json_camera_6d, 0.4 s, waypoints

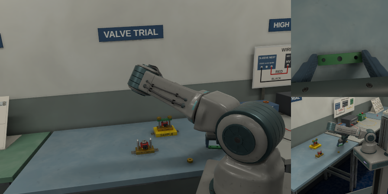R 343 228 965, 16 70 70, 98 -2 -20, 83. Base. Camera 489, -6 -97 -24
{"arm": {"position": [0.343, 0.228, 0.965], "rotation": [0.126, -0.716, 0.686, 0.979, -0.020, -0.201], "gripper": 0.083}, "base": [0.000, 0.000, 0.000]}

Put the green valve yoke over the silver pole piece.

{"arm": {"position": [0.333, 0.201, 0.958], "rotation": [0.126, -0.716, 0.686, 0.979, -0.021, -0.201], "gripper": 0.074}, "base": [0.000, 0.000, 0.000]}
